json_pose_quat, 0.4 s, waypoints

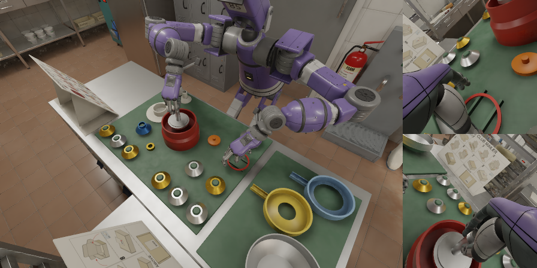R 532 -41 1047, 1 0 -100, 91 42 1, 12, tips 15 34 124, 24 60 125, 6 61 125, -11 43 55. L 486 238 912, 1 -1 -100, -91 42 -1, 96, tips 15 12 123, 23 -106 124, 6 -106 125, -10 -40 66. Base. Camera 892 434 1585, -46 -44 -77, -66 75 -4
{"right": {"position": [0.532, -0.041, 1.047], "rotation": [0.003, 0.538, 0.843, 0.003], "gripper": 0.012, "thumb": [0.015, 0.034, 0.124], "index": [0.024, 0.060, 0.125], "middle": [0.006, 0.061, 0.125], "ring": [-0.011, 0.043, 0.055]}, "left": {"position": [0.486, 0.238, 0.912], "rotation": [0.003, -0.536, 0.844, -0.005], "gripper": 0.096, "thumb": [0.015, 0.012, 0.123], "index": [0.023, -0.106, 0.124], "middle": [0.006, -0.106, 0.125], "ring": [-0.010, -0.040, 0.066]}, "base": [0.000, 0.000, 0.000]}

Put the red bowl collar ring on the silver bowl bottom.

{"right": {"position": [0.532, -0.040, 1.046], "rotation": [0.002, 0.538, 0.843, 0.013], "gripper": 0.000, "thumb": [0.016, 0.047, 0.120], "index": [0.022, 0.053, 0.123], "middle": [0.006, 0.055, 0.122]}, "left": {"position": [0.483, 0.240, 0.906]}}
